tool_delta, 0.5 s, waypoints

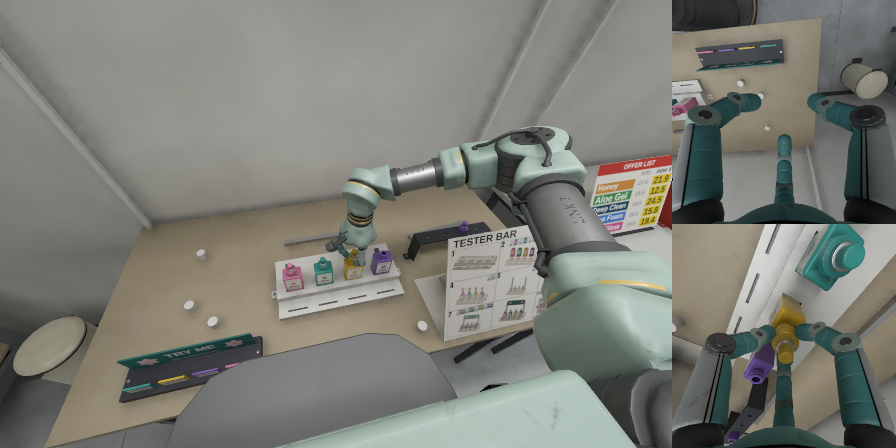R 54 557 384, -2 100 -2, -20 1 98, 25, tips 0 -19 146, 19 11 147, -17 10 146. L -513 295 129, 0 100 -1, -80 0 -60, 58, tips 0 37 147, 32 -18 146, -33 -18 147. Base. Head -12 48. Camera 1518, 0 74 67, 100 0 0

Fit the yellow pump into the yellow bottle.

R500500505500500501485t501513494i483490491m515493493 L500500500500500500501t500500499i501501500m499500500 B500500500
